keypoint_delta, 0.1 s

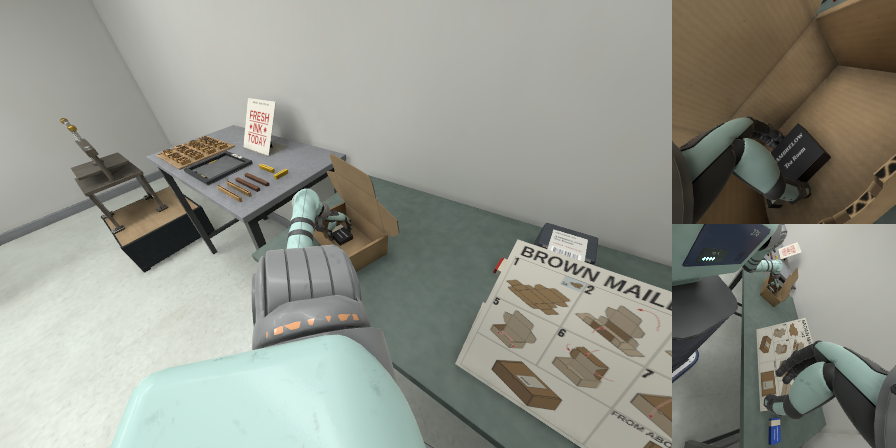R 310 232 -222, 14 99 2, -9 -1 100, 27, tips 13 20 104, 18 59 105, 3 59 105. L -45 587 643, 0 100 0, -85 0 -53, 57, tips 13 -6 105, 18 -76 106, 3 -76 106. Base. Head 78 39. Camera 603, -6 64 76, 100 10 0

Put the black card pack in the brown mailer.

R500500500500500495500500504t500500500m500500500 L500500500485499490515499509t500512500i500490499m500489500 B500500500
